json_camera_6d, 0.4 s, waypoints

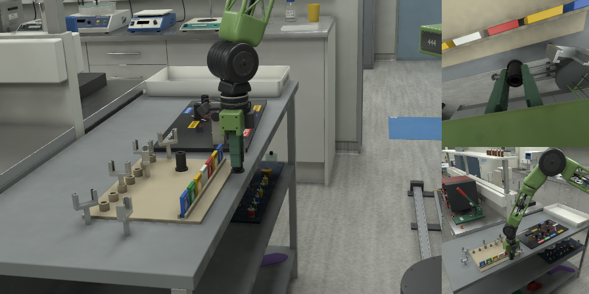R 39 41 1447, 6 95 31, 23 -32 92, 23. Base. Camera 546, -6 -95 -32
{"arm": {"position": [0.039, 0.041, 1.447], "rotation": [-0.971, -0.023, 0.239, 0.234, -0.317, 0.919], "gripper": 0.023}, "base": [0.000, 0.000, 0.000]}

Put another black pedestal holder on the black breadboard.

{"arm": {"position": [0.033, -0.055, 1.414], "rotation": [-0.971, -0.021, 0.239, 0.233, -0.319, 0.919], "gripper": 0.014}, "base": [0.000, 0.000, 0.000]}
